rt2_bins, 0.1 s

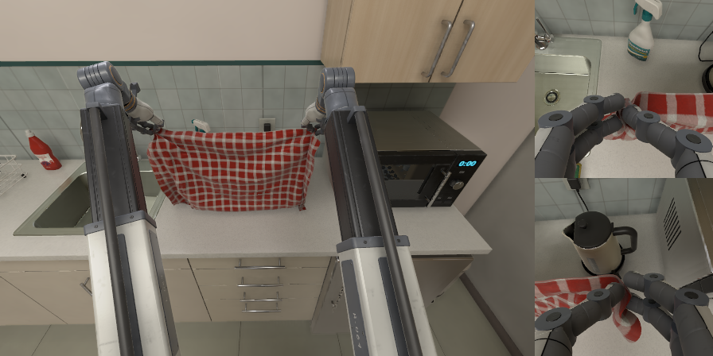R 756 -26 400, 60 10 -79, 16 -99 0, 0, tips 0 -8 144, 12 8 146, -12 6 145. L 664 490 405, 59 10 -80, 17 -99 0, 0, tips 0 7 144, 12 -7 145, -12 -8 146. Camera 46 15 763, 76 13 -63, 16 -99 0

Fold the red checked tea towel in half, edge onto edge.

0 116 126 119 127 136 128 255 128 129 128 128 127 128 128 127 128 116 126 119 127 135 128 254 128 128 128 128 128 128 128 128 128
